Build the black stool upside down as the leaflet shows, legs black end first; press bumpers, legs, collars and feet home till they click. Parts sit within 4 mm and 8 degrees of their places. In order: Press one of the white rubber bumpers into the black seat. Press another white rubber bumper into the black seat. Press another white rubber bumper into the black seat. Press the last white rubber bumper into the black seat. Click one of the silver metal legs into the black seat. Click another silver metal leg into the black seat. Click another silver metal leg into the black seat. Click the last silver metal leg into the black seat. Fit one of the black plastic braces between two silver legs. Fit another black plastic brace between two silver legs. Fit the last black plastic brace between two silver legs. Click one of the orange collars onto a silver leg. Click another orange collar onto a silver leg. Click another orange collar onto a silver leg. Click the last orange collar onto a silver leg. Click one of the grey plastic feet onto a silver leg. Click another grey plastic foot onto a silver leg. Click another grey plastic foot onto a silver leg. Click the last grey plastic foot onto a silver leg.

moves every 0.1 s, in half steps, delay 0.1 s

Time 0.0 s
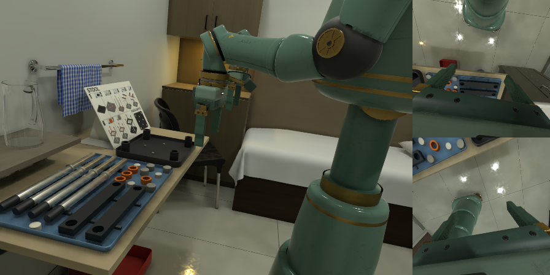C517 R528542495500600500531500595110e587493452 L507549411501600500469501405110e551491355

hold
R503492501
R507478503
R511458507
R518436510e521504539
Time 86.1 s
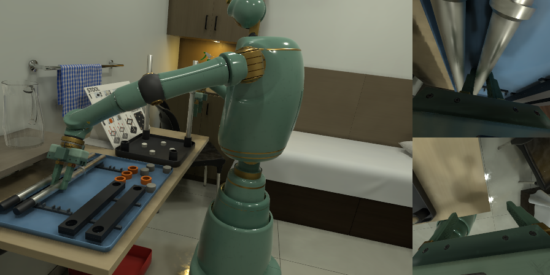C517 R495584637499600500519500598110e559559654 L398614441493587451599499483024e463529457

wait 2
L500488500
L500476500
L500458500
L501442506502500499500
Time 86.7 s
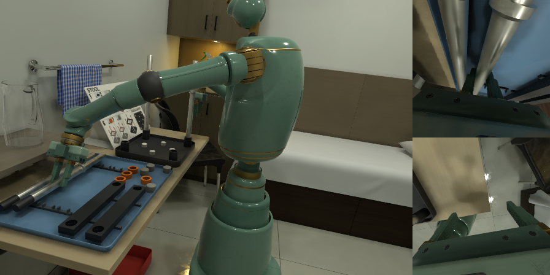C517 R495584637499600500519500598110e559559654 L398611441492587451599499483024e463527455

L506436522511500498500
L512440535519500496500
L516444551526500494500
L520448565533500492500
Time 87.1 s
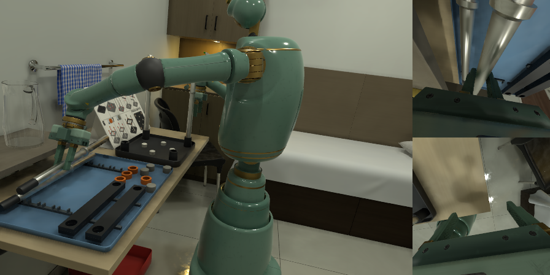C517 R495584637499600500519500598110e559559654 L400598447493591460598499482024e464517447

L522448573537500492500
L523448575537500492500
L522448573537500492500
L522446576537500492500
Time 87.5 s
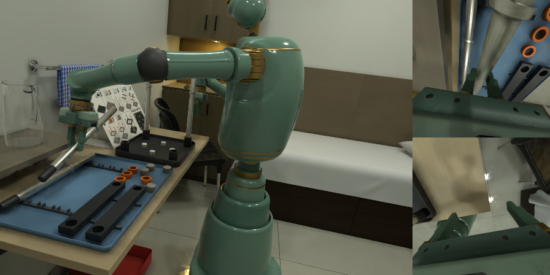C517 R495584637499600500519500598110e559559654 L404587463498599485598499482024e466511441

L522446576537500492500
L523446575536500490500
L524448576537500492500
L524450576537500492500
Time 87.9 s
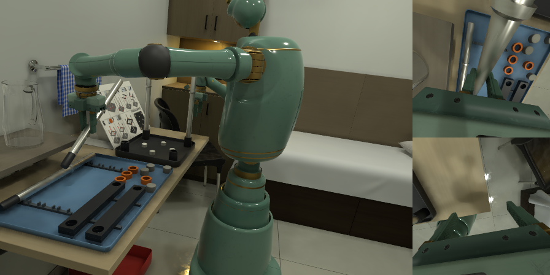C517 R495584637499600500519500598110e559559654 L408575479504599512598498482024e468508438

L524456576539500491500
L523464577539502491500
L523468577537502492500
L523470577537500492500
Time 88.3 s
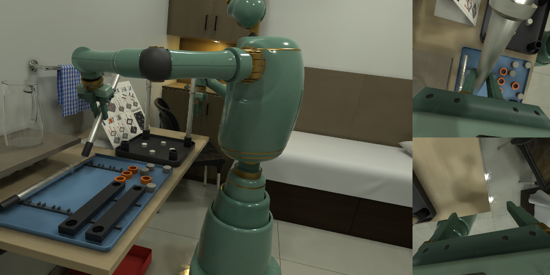C517 R495584637499600500519500598110e559559654 L413567496510592539598498481024e468509437

L523470577537500492500
L524470576537500492500
L524470576537500492500
L524470576539500491500
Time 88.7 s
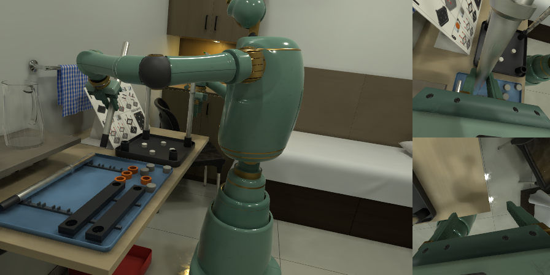C517 R495584637499600500519500598110e559559654 L418560513515577562598497481024e468514438

L523474575537500492500
L521480571535500493500
L518494561529500494500
L515510549523500496500
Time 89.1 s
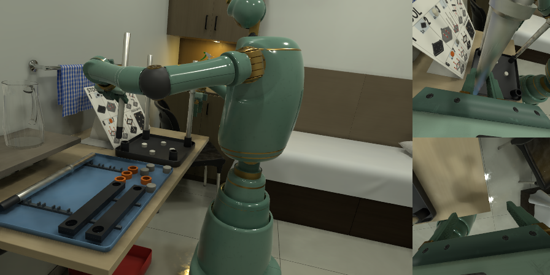C517 R495584637499600500519500598110e559559654 L422556529518558580598497480024e468522440

L512516535514500496500
L507514519508498498500
L503506510
L501502502
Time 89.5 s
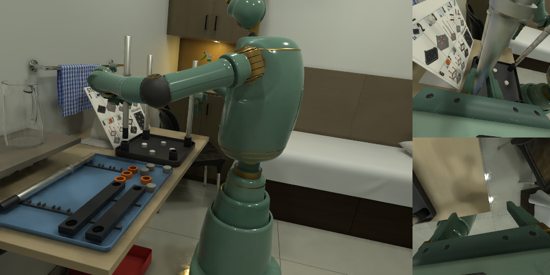C517 R495584637499600500519500598110e559559654 L424559536519549585598497480024e469528443

hold
hold
L501506497
L501514497
L502518499
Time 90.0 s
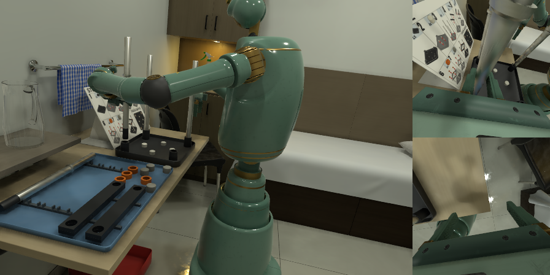C517 R495584637499600500519500598110e559559654 L424560535519549585598497480024e469529443

L502516499
L502512499
L500508500
hold
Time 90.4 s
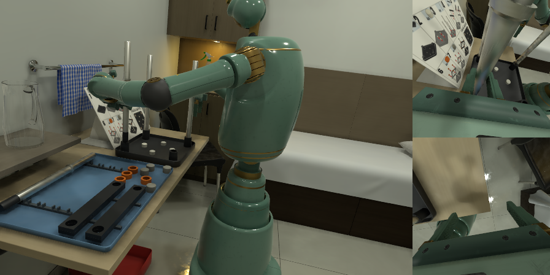C517 R495584637499600500519500598110e559559654 L424564535519549585598497480024e469530444

L502500499
hold
hold
L500510500
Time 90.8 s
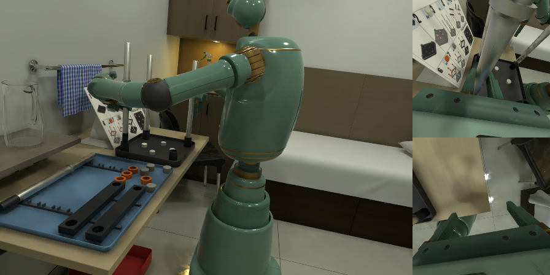C517 R495584637499600500519500598110e559559654 L424565535519549585598497480024e469531444

L500526500
L503538501
L503544501
L502538499
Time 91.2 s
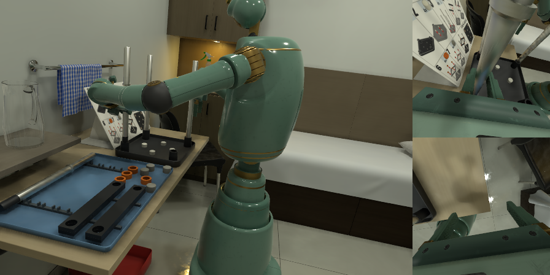C517 R495584637499600500519500598110e559559654 L424570535519549585598497480024e470533445

L502528499
L502518499
L502520499
L501522502
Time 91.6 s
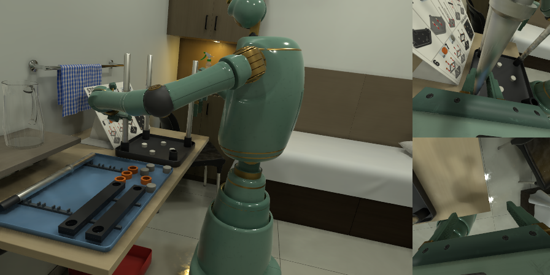C517 R495584637499600500519500598110e559559654 L424575535518548585598498480024e470536447

hold
L502520499
hold
L502518499
L502512499
L502504499e496492498
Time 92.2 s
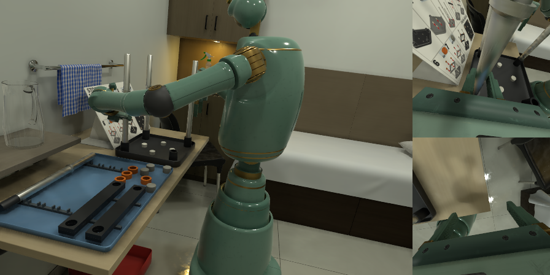C517 R495584637499600500519500598110e559559654 L424575535518548586598498480024e470536447

L502496499
L502492499
hold
hold
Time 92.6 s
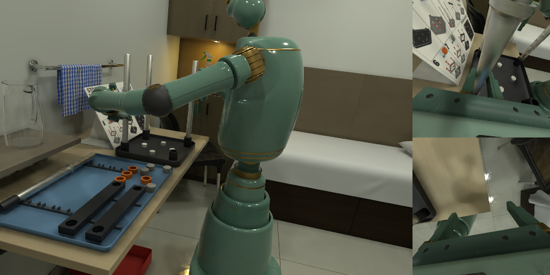C517 R495584637499600500519500598110e559559654 L424575535518548586598497480024e470535446

L502496499
L502500499498502501525
hold
L502500499
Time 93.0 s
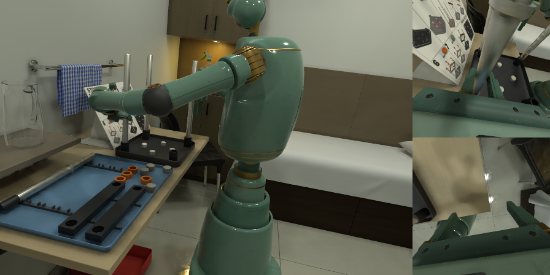C517 R495584637499600500519500598110e559559654 L424575535518549585598498480042e470535446

hold
L499502498499500498500
L499498491
L498496480
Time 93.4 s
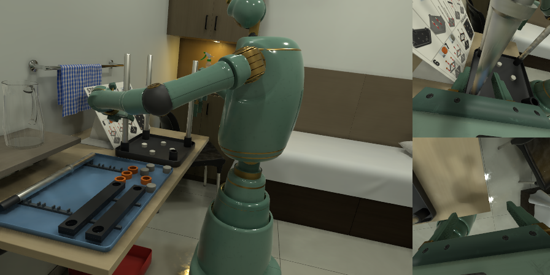C517 R495584637499600500519500598110e559559654 L424575535519549585598497480049e470534446

L493492460498500501500
L485490439495500503484
L481492425488500507500
L478496420480500510500
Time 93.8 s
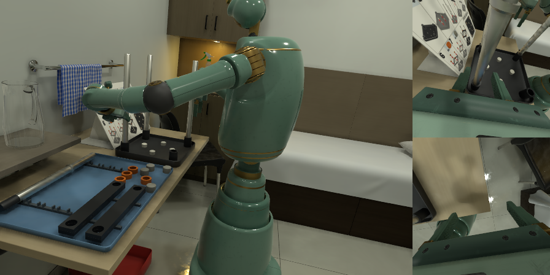C517 R495584637499600500519500598110e559559654 L421574524518552583598498480034e471532442

L476506421473498514500
L473514423468498517500
L472520421466498518500
L472522421465496519500
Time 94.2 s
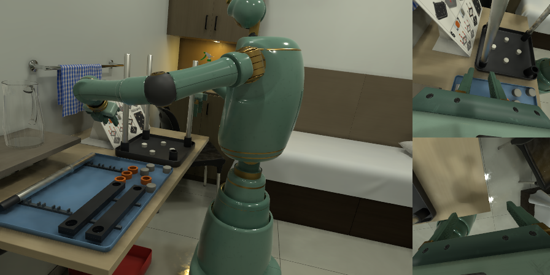C517 R495584637499600500519500598110e559559654 L416576507511570571598505481033e472525436

L472520421464494517500
L472518421465494516500
L472520421466494518500
L471520420465494519500
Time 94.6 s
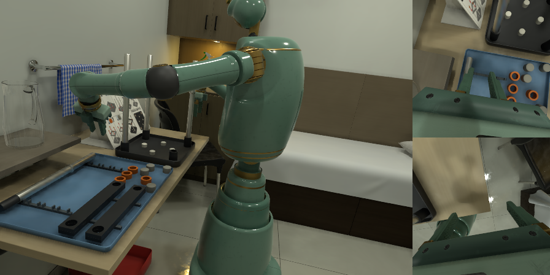C517 R495584637499600500519500598110e559559654 L410581489498587550598512482033e474520432

L472518421466494518500
L472516421466492518500
L472516421465490516500
L472516421465490516500
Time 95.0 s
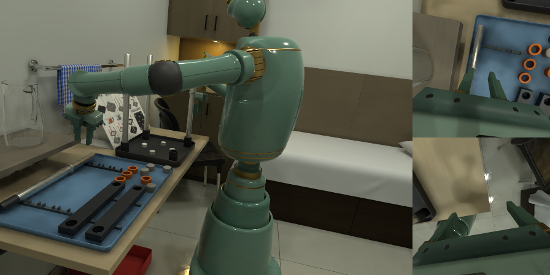C517 R495584637499600500519500598110e559559654 L404585471484595525596521483033e476517429

L471514420466490518500
L471516420466488518500
L472522426468488517500
L472530437471490515500
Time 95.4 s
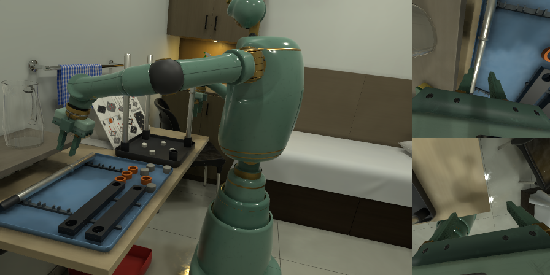C517 R495584637499600500519500598110e559559654 L397589453471596499595528484033e477516428

L471544455478492511500
L471556471485494509500
L478548487490496506500
L487534494495498503500
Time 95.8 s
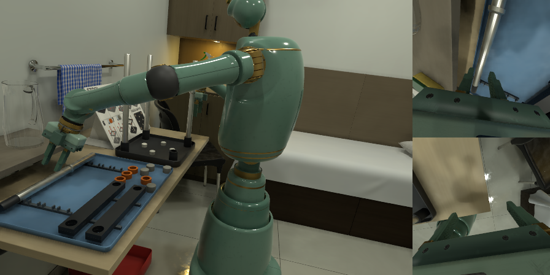C517 R495584637499600500519500598110e559559654 L391599444465592483593533485033e474520432

L495518499
hold
hold
hold
L499508503
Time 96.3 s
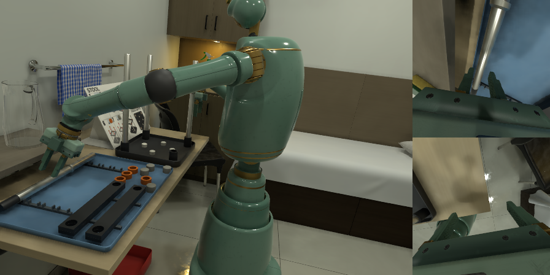C517 R495584637499600500519500598110e559559654 L390603443464592481593533485033e472523435

L495516503
L491524505498500501500
L490528503
L490530503
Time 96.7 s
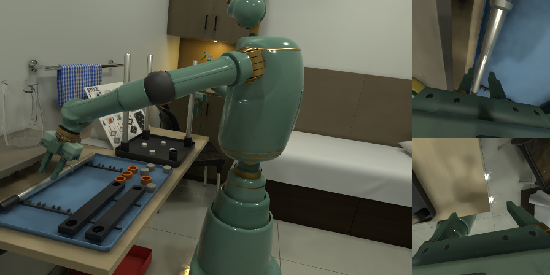C517 R495584637499600500519500598110e559559654 L389606444464591481593533485033e471525438

L492528502
L494520501
L496514500
hold
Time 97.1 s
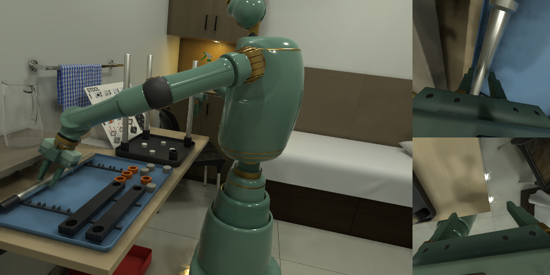C517 R495584637499600500519500598110e559559654 L387612444464591481593533485033e469529443

hold
hold
L500498500499500498467
hold
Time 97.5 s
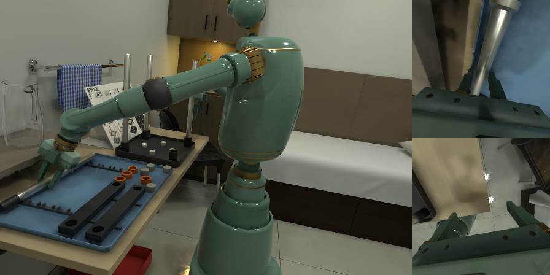C517 R495584637499600500519500598110e559559654 L386613444464591480593533485033e469530444

hold
hold
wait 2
L503490498
L508478498501500502500
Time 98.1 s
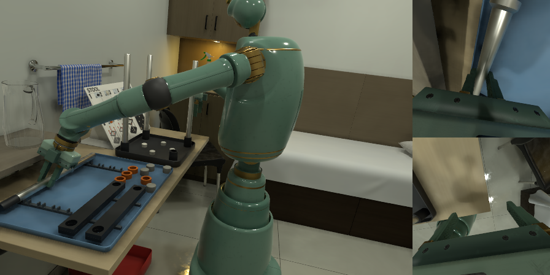C517 R495584637499600500519500598110e559559654 L386613444465591480593533484024e469530444

L513462499
L520448502503502498500
L530442512509506495500
L540444525515508494500
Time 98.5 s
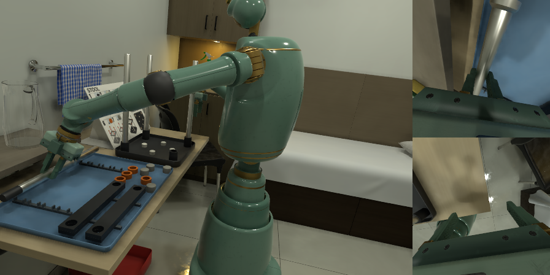C517 R495584637499600500519500598110e559559654 L390604445465592482593533483024e471525437

L551446539522510489500
L558448551527514486500
L563450558530516484500
L565450559530516484500
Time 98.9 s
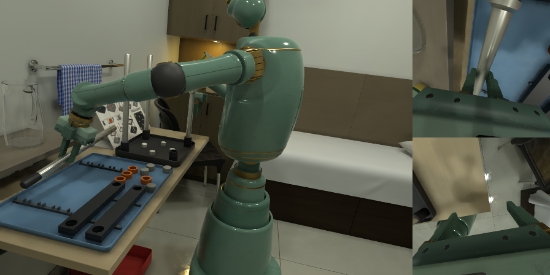C517 R495584637499600500519500598110e559559654 L401593454471596501594529480024e478518426

L567452558530516484500
L565450559531514482500
L566448561531514482500
L566448561531514482500
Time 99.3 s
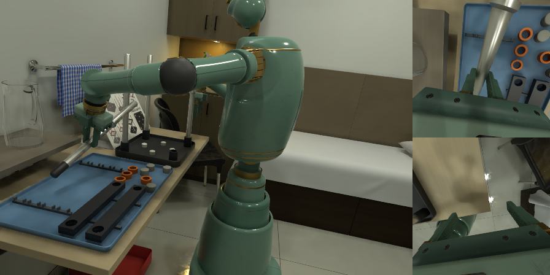C517 R495584637499600500519500598110e559559654 L416582468484595526594522475024e485514420

L568448560531514482500
L567448558531514482500
L567454558530512480500
L568460560530512480500e511492491
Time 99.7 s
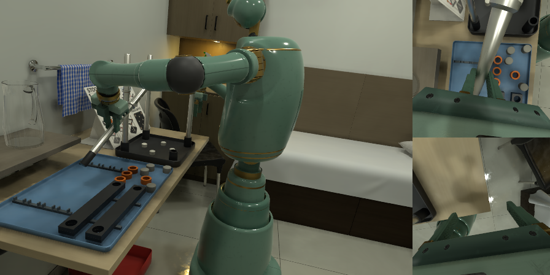C517 R495584637499600500519500598110e559559654 L430571481499588548594517471024e489512416

L571466560532512479500
L571470560532512479500
L571472560530512480500
L570472559530510480500
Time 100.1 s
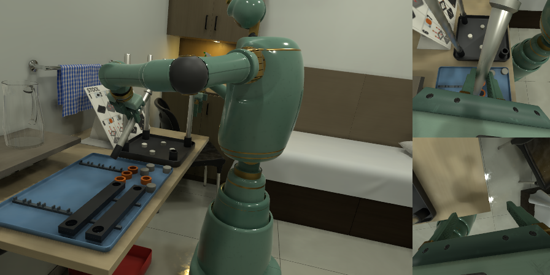C517 R495584637499600500519500598110e559559654 L445564494516574566593510466024e491512414

L572472558529510478500
L569472557530510480500
L570472559531508477500
L569472557529508478500
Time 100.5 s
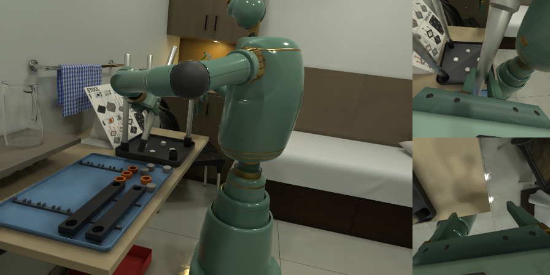C517 R495584637499600500519500598110e559559654 L460558507531554578592504461024e492514414

L567476553527508479500
L563486551525506480500
L551502542519504484500
L541514534514502489500
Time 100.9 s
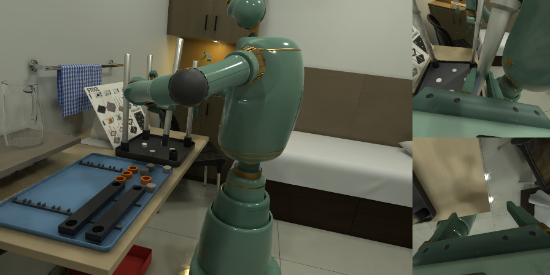C517 R495584637499600500519500598110e559559654 L474554518542533585590498457024e492519415

L530516524511502491500
L520512514
L509508507
L503502501502500499500
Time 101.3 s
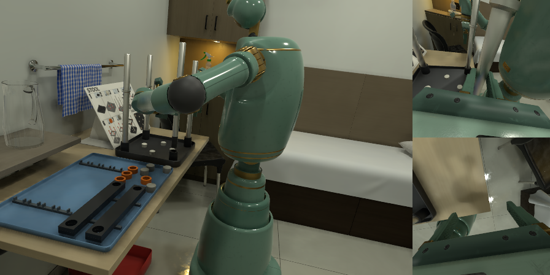C517 R495584637499600500519500598110e559559654 L479557523544526586589496455024e491524417

hold
hold
L500506500e495496503
L500516500
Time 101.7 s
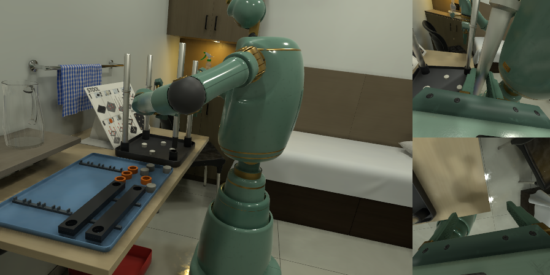C517 R495584637499600500519500598110e559559654 L479558523544525586589496455024e491524417

L499518498
L499518498
L500514500
L503508501
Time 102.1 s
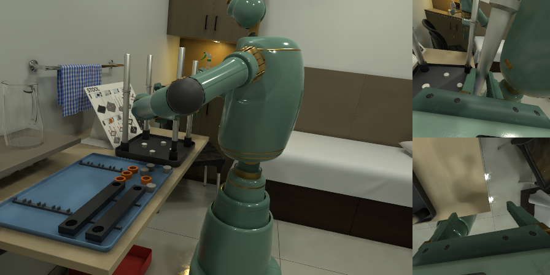C517 R495584637499600500519500598110e559559654 L479562523544525586589496456024e491525418

L502504499
L502500499500502500500
hold
hold
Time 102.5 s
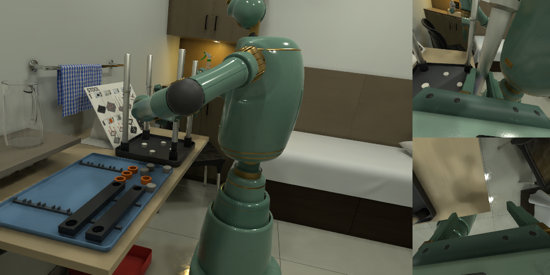C517 R495584637499600500519500598110e559559654 L479563523545525586589496455024e490526418

L500510500
L500524500
L502538499
L502544499
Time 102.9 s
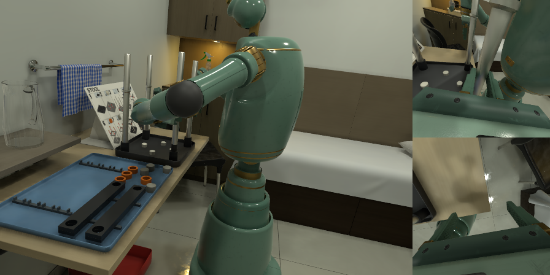C517 R495584637499600500519500598110e559559654 L479567523545525586589496455024e490527419

L503538501
L500528500
L500518500
L500518500
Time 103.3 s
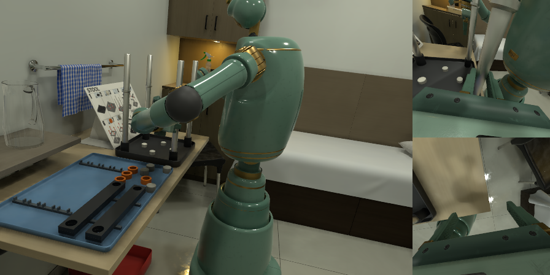C517 R495584637499600500519500598110e559559654 L479573523545524586589496455024e490531421

L500518500
hold
hold
L502510499
L502502499
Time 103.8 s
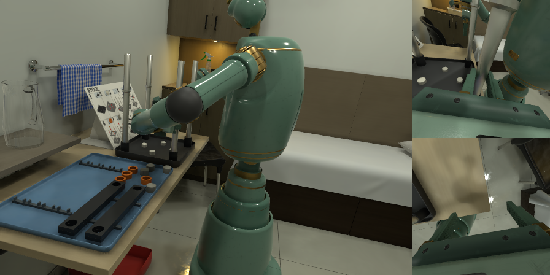C517 R495584637499600500519500598110e559559654 L479574523545523586589497455024e490531421

L500496500
L500492500
hold
hold
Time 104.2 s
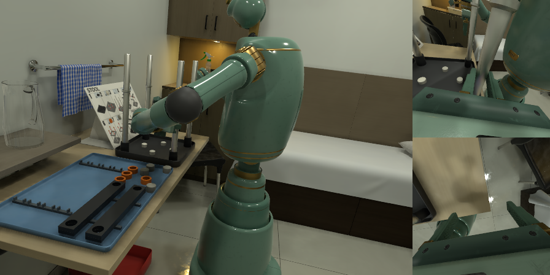C517 R495584637499600500519500598110e559559654 L479574523545524586589497455024e490531421

hold
L502498499
L502502499500500500525
hold
